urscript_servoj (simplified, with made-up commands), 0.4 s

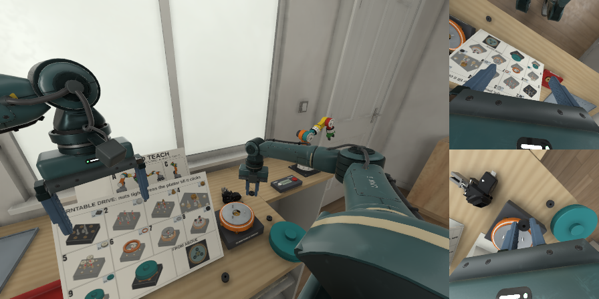R joints 84 78 -91 82 89 -82 -120, 435 -525 130, 1 0 -100, -82 -57 0, 24. L joints 110 2 -82 78 -72 102 -100, 412 -65 356, 0 0 -100, 0 100 0, 110. Torso joints 392. Base. Camera 98 -62 575, 68 -62 -40, -67 -74 0
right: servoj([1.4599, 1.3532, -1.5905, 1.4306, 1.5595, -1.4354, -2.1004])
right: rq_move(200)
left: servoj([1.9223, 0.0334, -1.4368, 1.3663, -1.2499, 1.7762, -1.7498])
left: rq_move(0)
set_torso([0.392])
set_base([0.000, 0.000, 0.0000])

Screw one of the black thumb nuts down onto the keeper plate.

right: servoj([1.4902, 1.2592, -1.6299, 1.5020, 1.5550, -1.4309, -2.6773])
right: rq_move(213)
